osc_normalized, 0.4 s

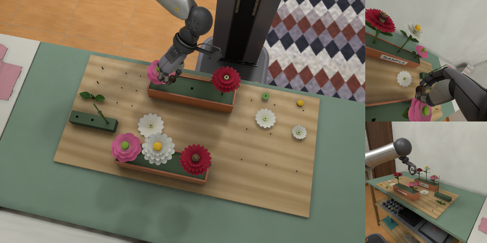R 475 -197 1002, 1 -1 -100, 74 -67 1, 16, tips 13 25 105, 20 53 105, 5 54 106, -8 36 49. Base. Camera 886 -65 1859, -31 -8 -95, -21 98 -1

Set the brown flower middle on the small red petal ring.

[-0.164, 0.518, 0.199, -0.002, 0.010, 0.199, 0.97, -0.004, -0.011, 0.001, -0.002, 0.006, 0.000, 0.000, 0.000, 0.000, 0.000, 0.000, 0.000, 0.000, 0.000, 0.000]
